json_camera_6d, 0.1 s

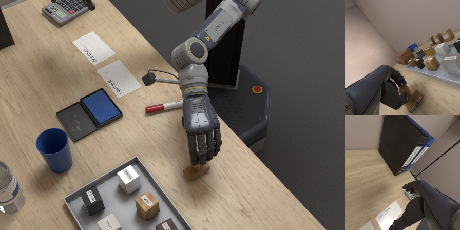R -263 -298 1176, 6 70 71, -89 -29 36, 96, tips 15 -12 123, 21 106 124, 4 106 125, -13 107 122, -28 104 102. L 53 95 1033, 7 91 42, -11 -41 91, 24, tips 15 -25 124, 21 -63 126, 4 -65 125, -12 -59 122, -28 -61 110. Camera 952, -1 -60 -80
{"right": {"position": [-0.263, -0.298, 1.176], "rotation": [-0.454, 0.650, -0.610, -0.889, -0.286, 0.357], "gripper": 0.096, "thumb": [0.015, -0.012, 0.123], "index": [0.021, 0.106, 0.124], "middle": [0.004, 0.106, 0.125], "ring": [-0.013, 0.107, 0.122], "little": [-0.028, 0.104, 0.102]}, "left": {"position": [0.053, 0.095, 1.033], "rotation": [-0.991, 0.114, -0.072, -0.113, -0.409, 0.905], "gripper": 0.024, "thumb": [0.015, -0.025, 0.124], "index": [0.021, -0.063, 0.126], "middle": [0.004, -0.065, 0.125], "ring": [-0.012, -0.059, 0.122], "little": [-0.028, -0.061, 0.110]}}

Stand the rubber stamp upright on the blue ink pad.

{"right": {"position": [-0.263, -0.298, 1.175], "rotation": [-0.454, 0.649, -0.611, -0.889, -0.286, 0.356], "gripper": 0.096, "thumb": [0.015, -0.012, 0.123], "index": [0.021, 0.106, 0.124], "middle": [0.004, 0.106, 0.125], "ring": [-0.013, 0.107, 0.122], "little": [-0.028, 0.104, 0.102]}, "left": {"position": [0.052, 0.093, 1.030], "rotation": [-0.991, 0.114, -0.072, -0.113, -0.408, 0.906], "gripper": 0.009, "thumb": [0.017, -0.045, 0.119], "index": [0.020, -0.052, 0.122], "middle": [0.004, -0.059, 0.123], "ring": [-0.012, -0.059, 0.122], "little": [-0.028, -0.060, 0.109]}}
